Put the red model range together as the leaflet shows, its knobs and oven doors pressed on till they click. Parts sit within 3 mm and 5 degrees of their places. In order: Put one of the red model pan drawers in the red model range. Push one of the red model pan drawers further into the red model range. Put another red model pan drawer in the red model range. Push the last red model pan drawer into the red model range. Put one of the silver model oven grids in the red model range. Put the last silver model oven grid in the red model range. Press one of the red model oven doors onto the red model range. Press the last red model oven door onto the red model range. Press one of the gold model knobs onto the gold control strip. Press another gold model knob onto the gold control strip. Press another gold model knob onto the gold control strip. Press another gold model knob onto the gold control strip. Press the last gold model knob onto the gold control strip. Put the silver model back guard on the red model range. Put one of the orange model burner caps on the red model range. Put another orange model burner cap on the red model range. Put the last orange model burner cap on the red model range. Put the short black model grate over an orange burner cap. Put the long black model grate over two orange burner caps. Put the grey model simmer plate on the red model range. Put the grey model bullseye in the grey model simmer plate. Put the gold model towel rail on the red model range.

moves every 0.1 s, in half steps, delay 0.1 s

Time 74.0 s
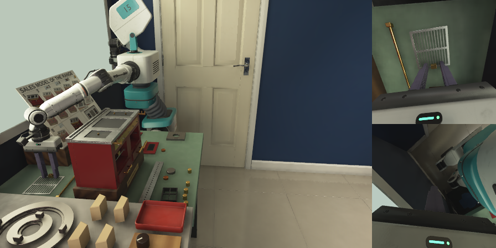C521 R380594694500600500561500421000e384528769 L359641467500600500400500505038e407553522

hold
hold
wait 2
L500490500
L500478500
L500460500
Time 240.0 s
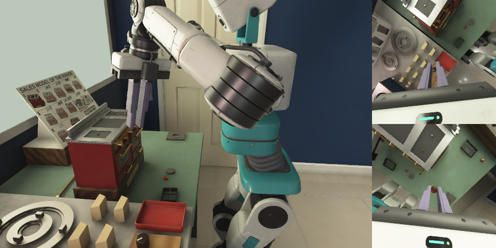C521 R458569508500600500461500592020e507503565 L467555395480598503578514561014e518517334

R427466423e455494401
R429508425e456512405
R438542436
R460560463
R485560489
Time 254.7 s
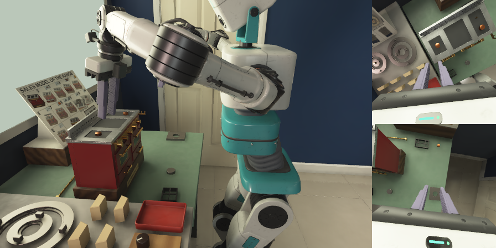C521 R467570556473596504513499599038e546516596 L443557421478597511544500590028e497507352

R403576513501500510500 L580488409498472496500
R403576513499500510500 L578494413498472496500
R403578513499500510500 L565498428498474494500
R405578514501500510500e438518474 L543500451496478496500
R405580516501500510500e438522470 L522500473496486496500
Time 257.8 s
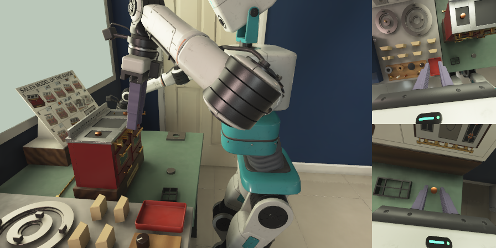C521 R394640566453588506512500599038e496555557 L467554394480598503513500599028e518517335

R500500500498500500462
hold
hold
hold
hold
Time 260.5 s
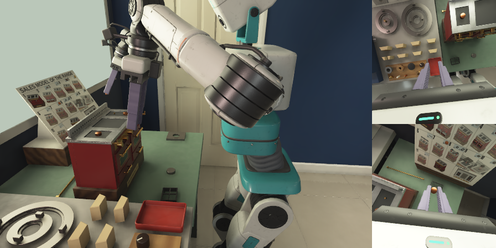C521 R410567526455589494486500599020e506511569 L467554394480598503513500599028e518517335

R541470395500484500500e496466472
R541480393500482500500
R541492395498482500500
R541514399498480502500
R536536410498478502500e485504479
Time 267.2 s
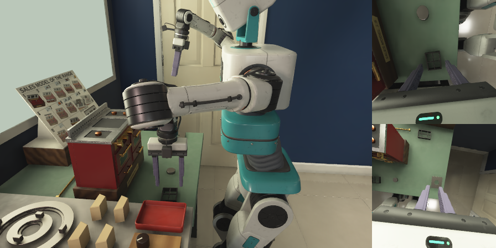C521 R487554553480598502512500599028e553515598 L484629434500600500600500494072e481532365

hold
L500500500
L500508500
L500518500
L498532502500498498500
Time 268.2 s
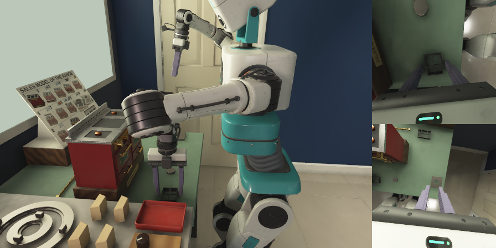C521 R487554553480598503512500599028e553515597 L484639434500600500600500495072e479537367

hold
hold
hold
L500500500500500500460
L500500500500500500460
L500500500500500500460
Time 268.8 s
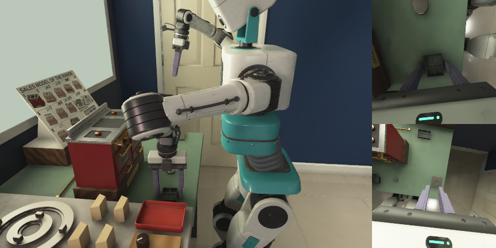C521 R487554553480598503512500599028e553515597 L484641434500600500600500495072e479538367

L502500500500500500460
L500500500500500500490
L500500500500500500490
L500500500500500500490
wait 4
L500490500
L500480500
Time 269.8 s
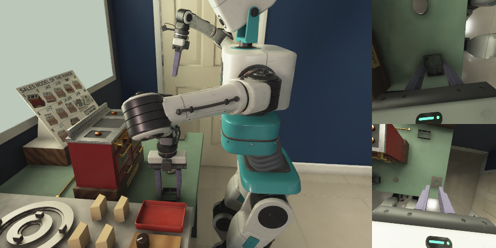C521 R487554553480598503512500599028e553515598 L484641434500600500600500495055e479538367

L500464500
L500444500500496500500
L512418497498476500500
L520396495498456500500
L510384495500446500500e524440476
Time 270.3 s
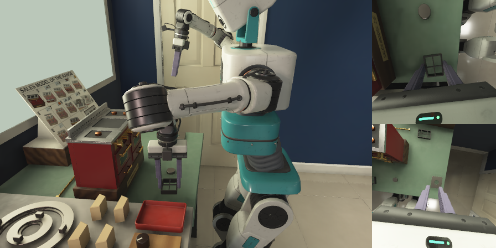C521 R487554553480598503512500599028e553515598 L485628433500600500600500503055e481532364

L496382496500444500500e525436480
L480384499498444500500e523438486
L468386500498444498500e521448491
L456388501500444498500e520452497
L444394502500444500500e516452505
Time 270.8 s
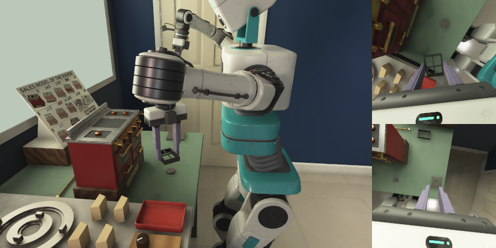C521 R487554553480598503512500599028e553515597 L483596432500600500585500553055e488516359

L431404505500444502500
L419414507498446502500
L407426508498450500500
L397442509500454500500
L389462510500458502500
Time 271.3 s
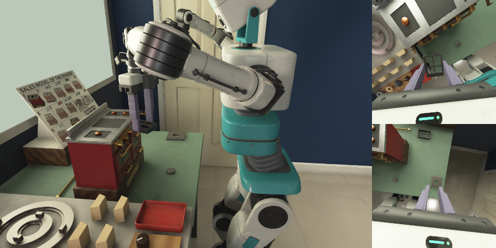C521 R487554553480598503512500599028e553515597 L463570434501600500547500588055e489505364

L383480512500464504500e472490560
L381498514500470504500e467500566
L387514514500476504500e465512568
L423534509500484504500
L462546503500494504500
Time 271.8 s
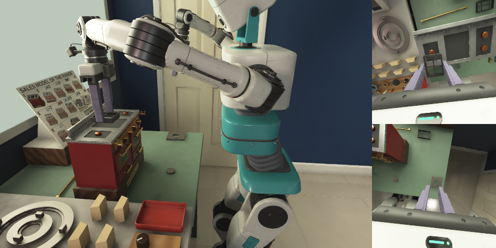C521 R487554553480598503512500599028e553515597 L432565437501600500516500599055e480505381

L486540499
L496526500
L500512500500500500500
L500504500
hold
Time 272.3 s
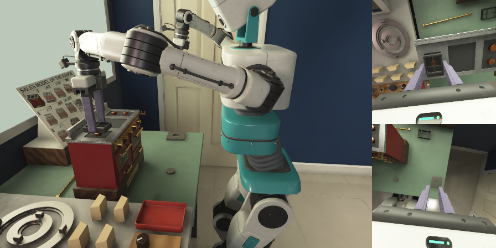C521 R487554553480598503512500599028e553515598 L427574438500600500513500599055e478509382

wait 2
L502500500
L502502500
L500506500
L500508500
L500508498
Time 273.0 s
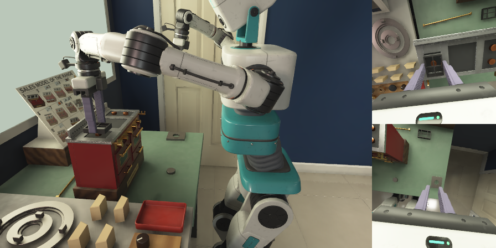C521 R487554553480598503512500599028e553515598 L427575438500600500513500599055e478509382

L500508498
L500510500
L500510500
L500510500
L500508500
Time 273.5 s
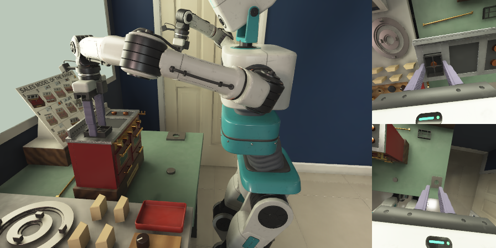C521 R487554553480598503512500599028e553515598 L427577437500600500513500599055e478510382

L500506500
L500500500
hold
hold
hold
hold
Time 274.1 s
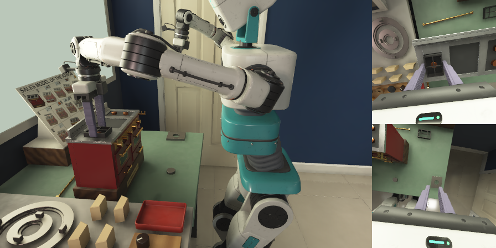C521 R487554553480598503512500599028e553515598 L427578437500600500513500599055e478511382

hold
L500496500
L500492500
L498492502500498500500
L496498502
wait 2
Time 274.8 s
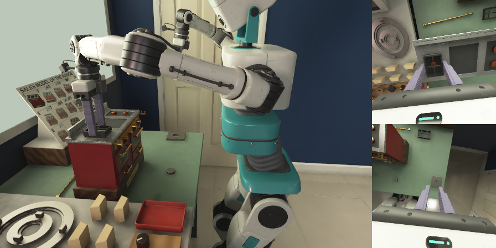C521 R487554553480598503512500599028e553515598 L427577438500600500512500599055e478510382

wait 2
L500500500
L500502500
L500506500
L500508498
L500506498
L500508498
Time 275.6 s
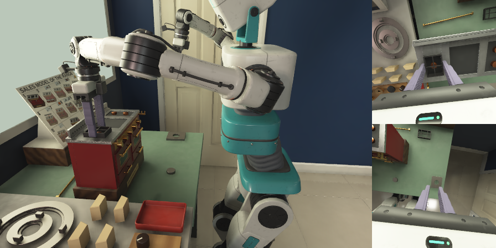C521 R487554553480598503512500599028e553515598 L427578438500600500512500599055e477511382

hold
L498500500500500500500
hold
L500500500
hold
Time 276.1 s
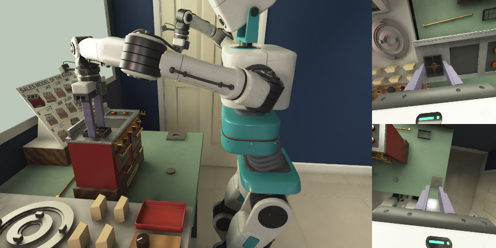C521 R487554553480598503512500599028e553515598 L426578437499600501512500599055e478511382

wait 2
L502496500498500498500
L502492500
L504494500
L506498498500502498500
hold
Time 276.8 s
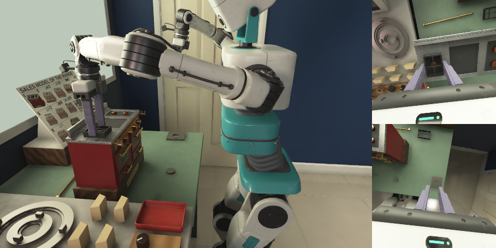C521 R487554553480598503512500599028e553515598 L427577437500600500512500599055e478510382

hold
hold
L502500500
L500502500
L500504500
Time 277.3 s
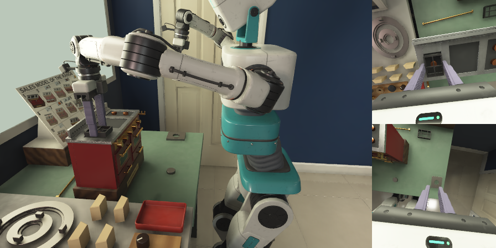C521 R487554553480598503512500599028e553515598 L428577437501600500513500599055e478511382

L500506500500498502500
L500506500
L500506500
L500508500
L500500500
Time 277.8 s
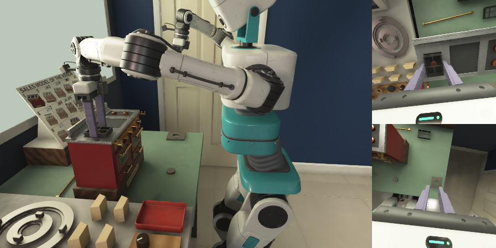C521 R487554553480598503512500599028e553515598 L428578437500600500512500599055e478511382

hold
hold
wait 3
L500496500
L500492502
L498492504
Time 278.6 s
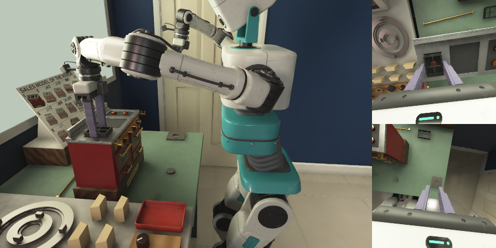C521 R487554553480598503512500599028e553515598 L428578437500600500512500599055e478511382

L496498504500502500500
hold
hold
hold
hold
L500500500
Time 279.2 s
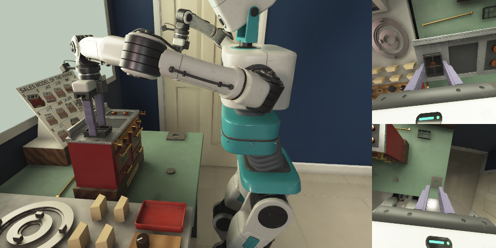C521 R487554553480598503512500599028e553515598 L427577438500600500513500599055e477510383

L500504500
L500506498
L500506498
L500506498500498500500
L500508500
L500500500500500500500
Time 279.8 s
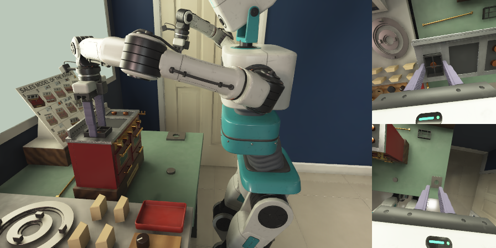C521 R487554553480598503512500599028e553515598 L427578438500600500512500599055e477511382

hold
hold
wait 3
L500496500
L500492500
L498492498498500500500
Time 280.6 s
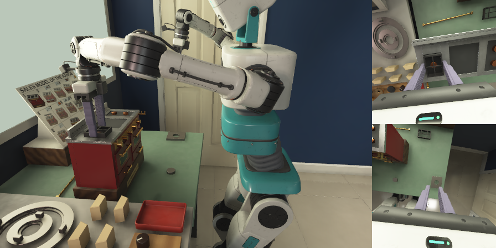C521 R487554553480598503512500599028e553515598 L427577438500600500512500599055e478511382

L498498496
hold
hold
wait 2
L502500500
L502504500
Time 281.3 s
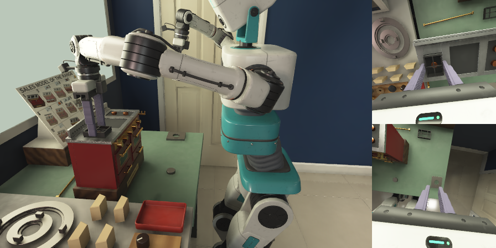C521 R487554553480598503512500599028e553515598 L427577437500600499512501599055e477511382

L500506498
L500506498
L500506500502500500500
L500508500
L500500500
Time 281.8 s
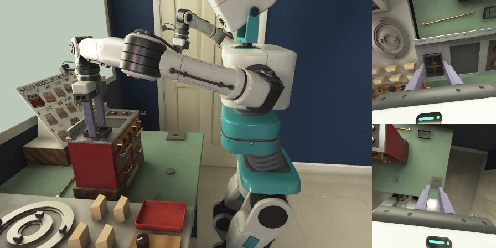C521 R487554553480598503512500599028e553515598 L427578437500600500512500599055e478511381

hold
hold
hold
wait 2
L500494500
L500492502
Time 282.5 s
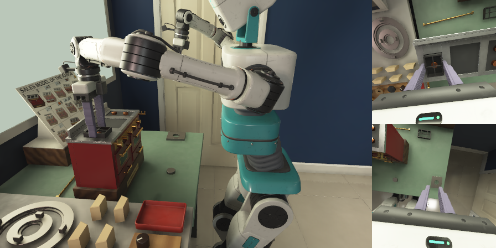C521 R487554553480598503512500599028e553515598 L427578437500600500512500599055e478511381

L496494504
L494498504498500500500
L496500502
hold
hold
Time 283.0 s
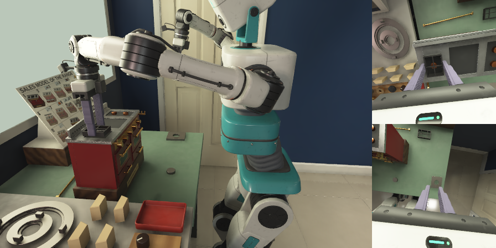C521 R487554553480598503512500599028e553515598 L426577438500600499512501599055e477511383

L500500500
L500502500
L500504500
L500506500
L500506500502498500500
L500506500
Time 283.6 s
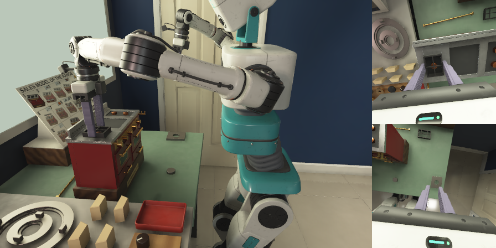C521 R487554553480598503512500599028e553515598 L426578438500600500512500599055e477511383

L500508498500500500500
L500500500
hold
hold
hold
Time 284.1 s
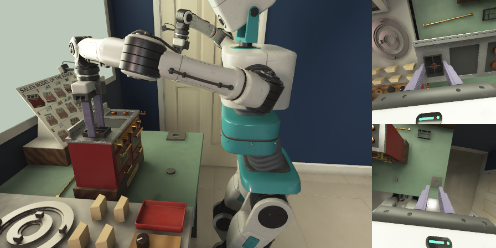C521 R487554553480598503512500599028e553515598 L426578438500600500512500599055e477511382

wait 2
L500496500
L502494500
L504494500
L508496499
L508498497498502498500
L506500498
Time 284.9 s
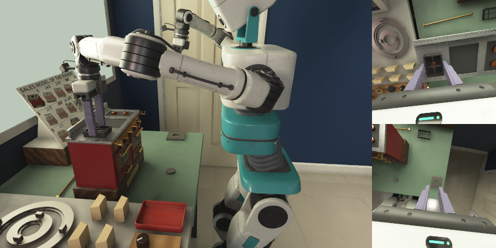C521 R487554553480598503512500599028e553515598 L427577437500600500512500599055e478511382

hold
L502500500
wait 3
L500500500
L500502500
L500506500502498502500
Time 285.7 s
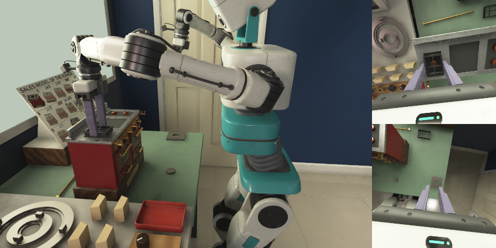C521 R487554553480598503512500599028e553515598 L428577437501600499513500599055e478511382

L500508500
L500506500
L500508500
L500500500
hold
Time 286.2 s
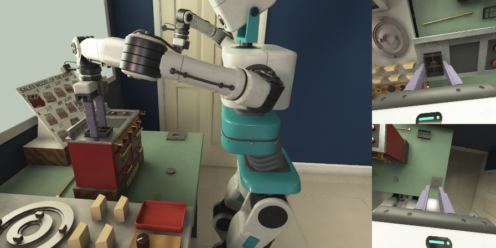C521 R487554553480598503512500599028e553515598 L428578437500600500512500599055e478511381

hold
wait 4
L500496500
L500494500
L496494502
L494496502
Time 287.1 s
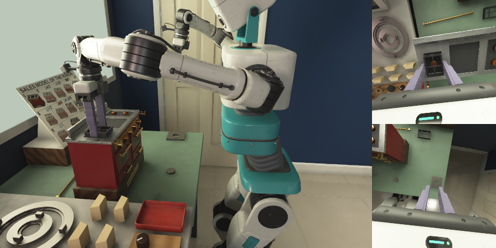C521 R487554553480598503512500599028e553515598 L428577437500600500512500599055e478511381

L496498502498502500500
L496500502
hold
hold
hold
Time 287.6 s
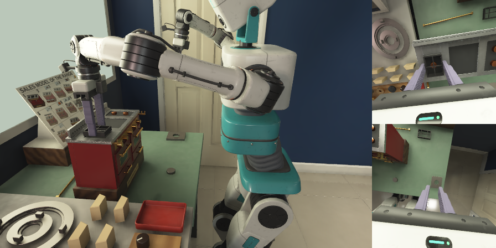C521 R487554553480598503512500599028e553515598 L427577438500600499513501599055e477511383

L500500500
L500502502
L500504502
L500506500502498498500
L500506500
L500508500
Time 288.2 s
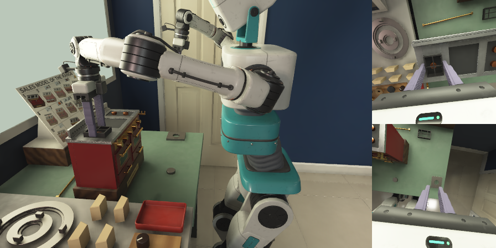C521 R487554553480598503512500599028e553515598 L427578438500600501512499599055e477511382

hold
L500500500
hold
L500500500500500500500
hold
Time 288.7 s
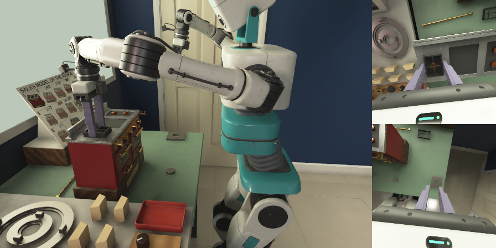C521 R487554553480598503512500599028e553515598 L426578438500600500512500599055e477511382

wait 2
L500498498
L502494498
L502494498
L502494496
L504498494498502500500
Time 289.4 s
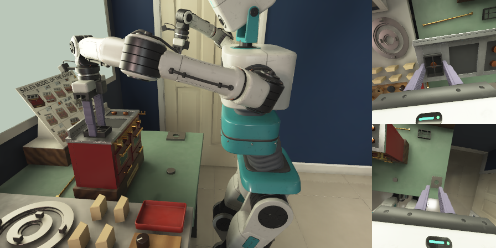C521 R487554553480598503512500599028e553515598 L427577438500600500512500599055e477511382

hold
L502500498
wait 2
L500500500
L500502500
L500504500
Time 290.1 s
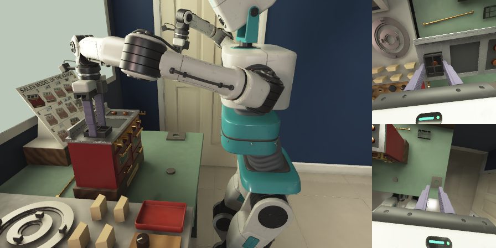C521 R487554553480598503512500599028e553515598 L427577437500600500513500599055e478511381

L500506500
L500506502502498500500
L500506502
L500508500
L500500500
hold
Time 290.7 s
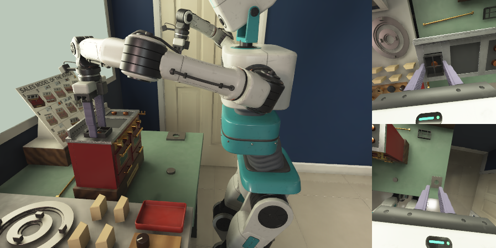C521 R487554553480598503512500599028e553515598 L427578437500600500512500599055e478511381

hold
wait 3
L500496500
L500492500
L498492502500502498500
L496498502
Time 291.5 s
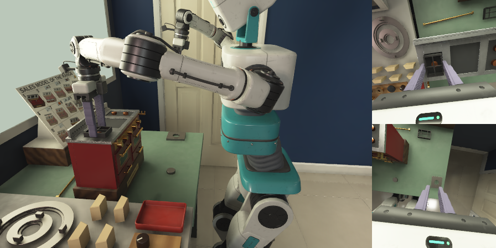C521 R487554553480598503512500599028e553515598 L427577437500600500512500599055e478511381

L496502502
hold
hold
hold
L500502500500500502500
L500504500
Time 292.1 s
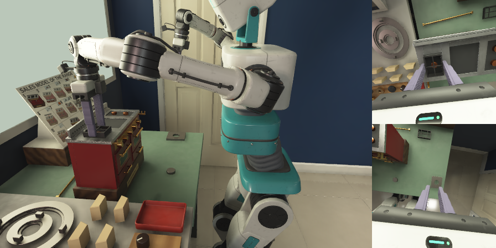C521 R487554553480598503512500599028e553515598 L427577437501600500513500599055e477511382

L500506498498498502500
L498508498
hold
L500500500
hold
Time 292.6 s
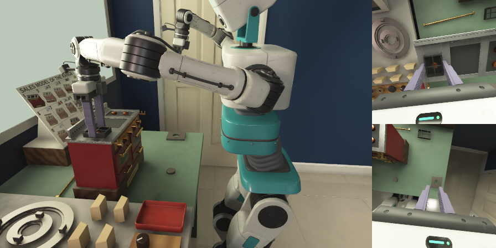C521 R487554553480598503512500599028e553515598 L427578437500600499512501599055e477511382

hold
hold
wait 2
L500496500
L500492500
L504492502502502498500
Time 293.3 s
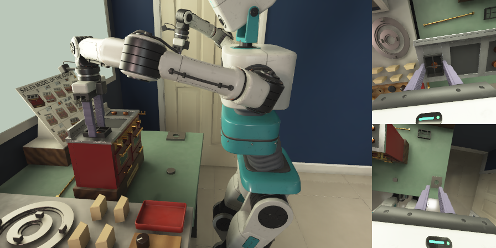C521 R487554553480598503512500599028e553515598 L427578437500600499512501599055e477511382

L506498504
hold
L502500502
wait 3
L500502500
L500506500
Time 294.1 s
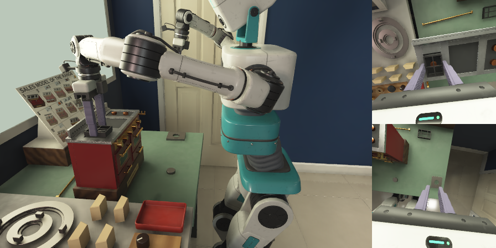C521 R487554553480598503512500599028e553515598 L427577438501600500513500599055e477511382

L500508500
L500508500500498502500
hold
L500500500500500498500
hold
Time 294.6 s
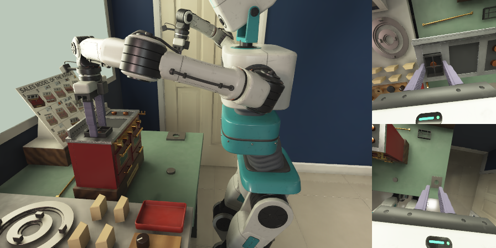C521 R487554553480598503512500599028e553515598 L427578438500600500512500599055e477512381

hold
hold
hold
hold
L500496500
L500492500
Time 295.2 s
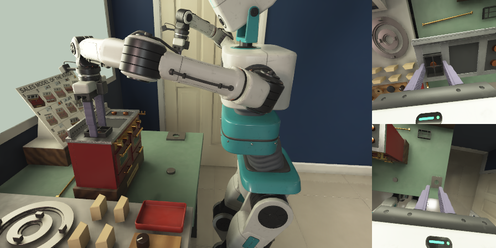C521 R487554553480598503512500599028e553515598 L427578438500600501512499599055e477512382

L500494502
L498498504498500502500
hold
hold
hold
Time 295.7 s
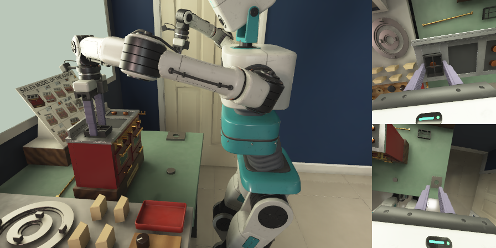C521 R487554553480598503512500599028e553515598 L427577438500600499512501599055e477511383

hold
L500500500
L500504500
L500506498502500500500
L500506498
L500506500
